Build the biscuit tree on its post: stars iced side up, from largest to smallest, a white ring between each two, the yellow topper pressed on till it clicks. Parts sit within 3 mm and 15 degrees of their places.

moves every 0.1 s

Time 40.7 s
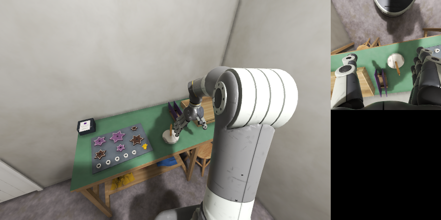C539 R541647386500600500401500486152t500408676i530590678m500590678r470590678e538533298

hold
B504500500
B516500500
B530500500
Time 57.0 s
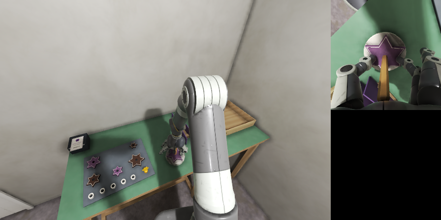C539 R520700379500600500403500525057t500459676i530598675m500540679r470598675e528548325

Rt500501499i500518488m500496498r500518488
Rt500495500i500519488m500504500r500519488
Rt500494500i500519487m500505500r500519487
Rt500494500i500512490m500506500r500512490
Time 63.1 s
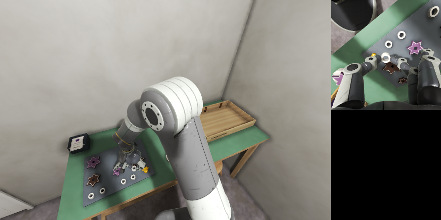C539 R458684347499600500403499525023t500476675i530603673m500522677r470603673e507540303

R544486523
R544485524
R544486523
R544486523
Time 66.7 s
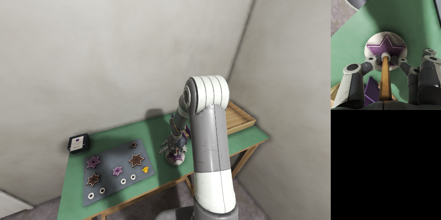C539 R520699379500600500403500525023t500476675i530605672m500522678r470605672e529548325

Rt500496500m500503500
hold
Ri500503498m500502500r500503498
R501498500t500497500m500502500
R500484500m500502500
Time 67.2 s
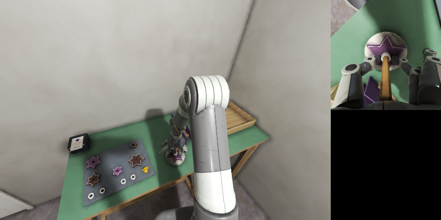C539 R520699379500600500403500525030t500472675i530605672m500525678r470605672e529548324

R500468500i500508495r500508495
R500457500i500513491m500501500r500513491
R500452500i500512491r500512491
R500449500i500511491r500511491
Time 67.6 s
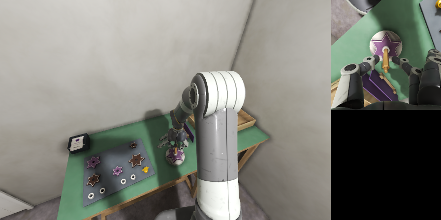C539 R520682379500600501403500525032t500470675i530616665m500527678r470616665e531540312

R498450500i500505496r500505496
R490456499i500505496r500505496
R480466498t500495500i500505496m500506500r500505496
R467488497499501500500t500488500i500505495m500513500r500505495
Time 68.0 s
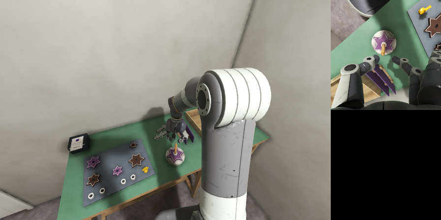C539 R516662378500600501403500525034t500470675i530621661m500528678r470621661e531534300

R458510496
R455523495499501500500i500504496r500504496
R455525494500501500500t500496500
R455524494500501500500
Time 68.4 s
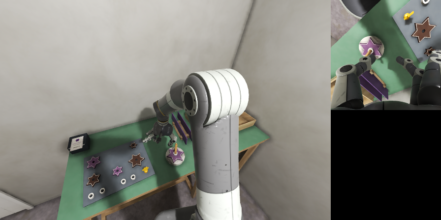C539 R500668377500600500404500527056t500459675i530620661m500539678r470620661e524537306

R456523494e476511514
R456524495501501501500
R456524494i500505496r500505496
R456524494500501501500
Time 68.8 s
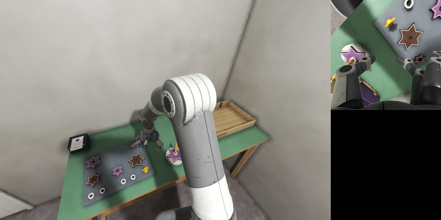C539 R477681374500600500404500529057t500459675i530622660m500540678r470622660e513543313

R456524494500501501500
R456525494501501500500i500501499r500501499
R459525494501501500500
R467523496
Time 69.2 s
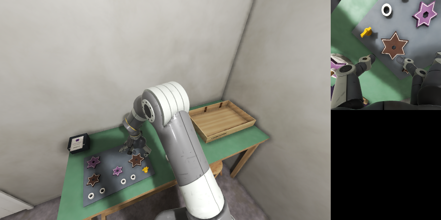C539 R458692371501600500405501531057t500459675i530625656m500540678r470625656e501552318

R478520497
R489512498
hold
hold
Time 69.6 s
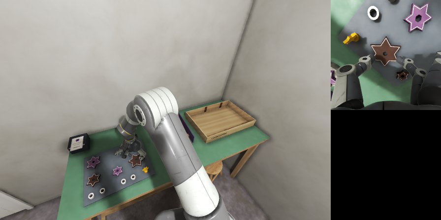C539 R452698371501600500405501531057t500459675i530625656m500540678r470625656e496556320

hold
hold
hold
R500508500
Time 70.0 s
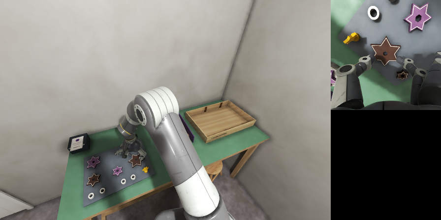C539 R452698371500600500405500531057t500459675i530625656m500540678r470625656e496556320

R500515500
R500517500
R500514500t500503500m500496500
R500508500t500504500
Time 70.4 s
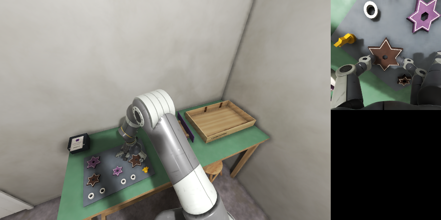C539 R452704371500600500405500531057t500459675i530625656m500539678r470625656e494559323

R500503500m500495500
R500501500t500504500m500495500
hold
Rt500504500m500495500
Rt500505500
Rm500495500
Rm500494500
Rt500503500i500499501m500495499r500499501
Rt500508498i500495504m500487496r500495504
R501502500t500514497i500493506m500479494r500493506
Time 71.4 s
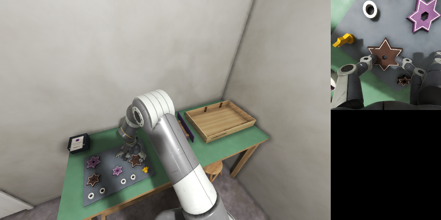C539 R451704371500600500405500531050t500462676i530624658m500536678r470624658e493560323

Rt500515496i500493506m500477493r500493506
Ri500492506r500492506
Ri500492506r500492506
Rt500514497i500492506r500492506
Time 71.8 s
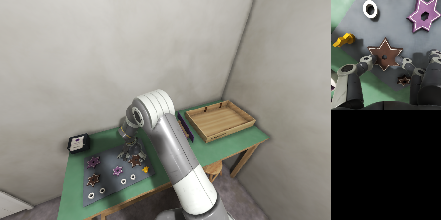C539 R451704371500600500405500531050t500462676i530613666m500535678r470613666e493560323

R501501500i500492505r500492505
R501498500i500492505r500492505
R501493500i500492505r500492505
R501482500i500492505r500492505
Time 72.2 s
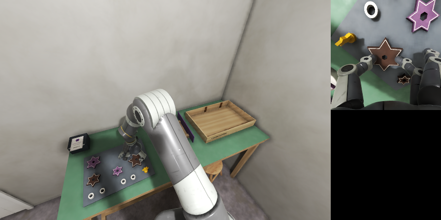C539 R452702371500600500405500531050t500462676i530604672m500535678r470604672e494559323

R501472500
R504461500500499500500
R509454501500498500500
R516452502499496500500
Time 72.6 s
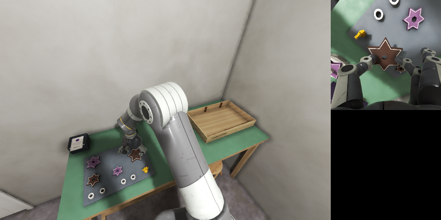C539 R454684371500600501404499528050t500462676i530599675m500535678r470599675e501550316

R523455502499494500500
R531462504500492500500
R538468505500490499500
R544477505499489499500
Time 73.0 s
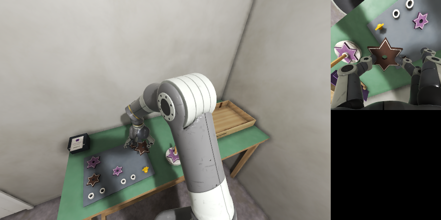C539 R469668373499600501401499515050t500462676i530599675m500535678r470599675e513540308

R548485506499488499500
R550491507499487499500
R551494506499487499500
R551496506500487500500
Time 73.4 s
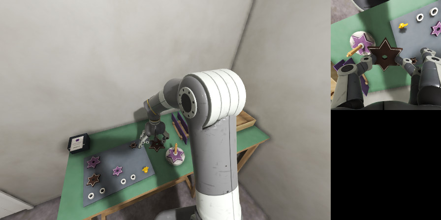C539 R491664375500600500400500494050t500462676i530599675m500535678r470599675e524536304

R550496506500487500500
R550497506500488499500
R549497506500488499500
R542497505500489499500
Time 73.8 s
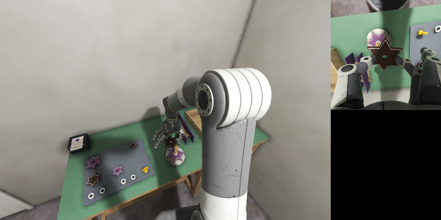C539 R511663377499600500403500477050t500462676i530599675m500535678r470599675e532534301

R532497504500492499500
R517498502500496499500
R505500501
R500500500
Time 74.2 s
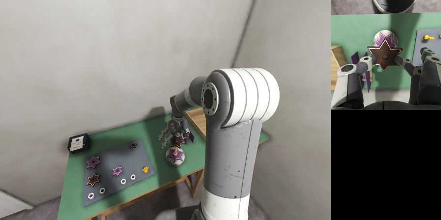C539 R520663378500600500405500470050t500462676i530599675m500535678r470599675e534534301

hold
R500500500
R500505500
R500511500
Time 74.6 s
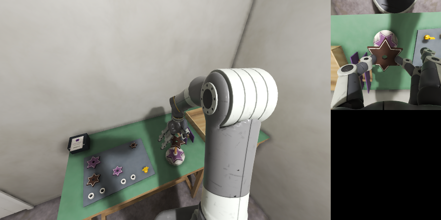C539 R520664379500600500405500470050t500462676i530599675m500535678r470599675e534534301

R499512500
R500510500
R500509500
R500509500
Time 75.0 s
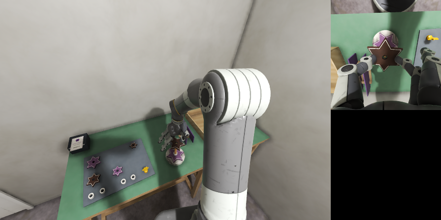C539 R519669379500600500405500470050t500462676i530599675m500535678r470599675e534535304

R500510500e496503506
R500511500
R500516500
R501522500
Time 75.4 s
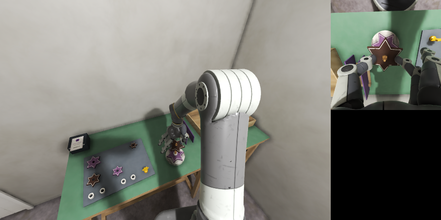C539 R519675379500600500405500470050t500462676i530599675m500535678r470599675e533537308

R500530500
R500535500
R500534500
R500528500
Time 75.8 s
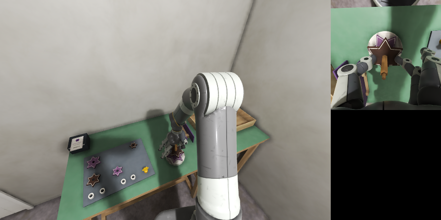C539 R519690379500600500405500470050t500462676i530599675m500535678r470599675e532543317

R500519499
R500511499i500501499m500478494r500501499
R500505500t500509498i500507496m500484496r500507496
R500502500t500501500i500514491m500497499r500514491
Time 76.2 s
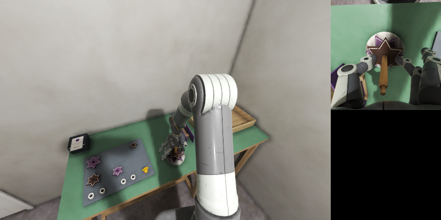C539 R519695379500600500405500470050t500462676i530603673m500535678r470603673e531546321

Rt500495500i500516490m500505500r500516490
Rt500494500i500515489m500507500r500515489
Rt500493500i500513490m500508500r500513490
Ri500509492m500504500r500509492
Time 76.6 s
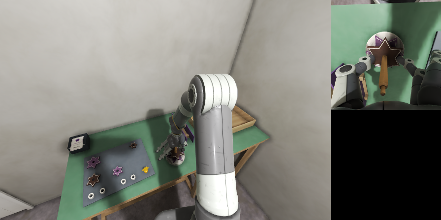C539 R519695378500600500405500470061t500457676i530621660m500542678r470621660e531546321

R501497500t500498500
R500482500
R500464500
R500452500i500503497r500503497
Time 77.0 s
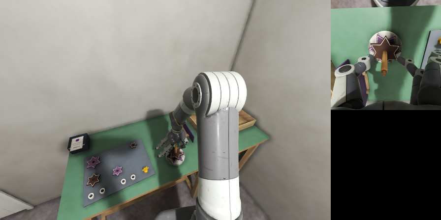C539 R519684379500600501405500470063t500456676i530620661m500542678r470620661e532542316

R500447500i500503497r500503497
R498446499499499500500
R493450496t500504500i500505495m500496500r500505495
R477469488499497500500t500512500m500488500
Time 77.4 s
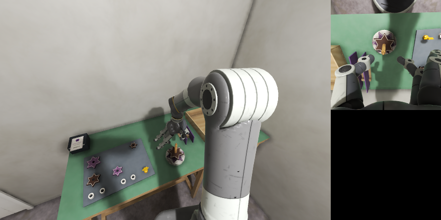C539 R517662377500600501405500469060t500457676i530619662m500541678r470619662e533534301

R460490480499495500500m500488500
R452505476499494500500t500512500i500506495m500489500
R452512476499494500500t500504499i500505496m500495499r500505496
R454515475500494500500t500503500i500505495m500497500r500506495
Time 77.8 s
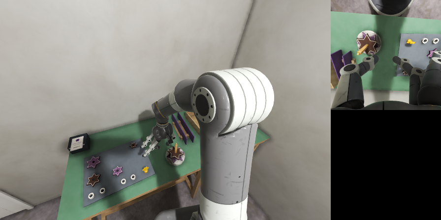C539 R496664367500600500408500460037t500468676i530623659m500529678r470620661e529533297

R453515476500494500500t500503499i500502498m500495499r500505496
R453514475500494500500t500508498i500498502m500488497r500499500
R453515476500494501500t500501500i500501499m500498500r500501499
R453515476500494501500t500506499i500496503m500493498r500498501
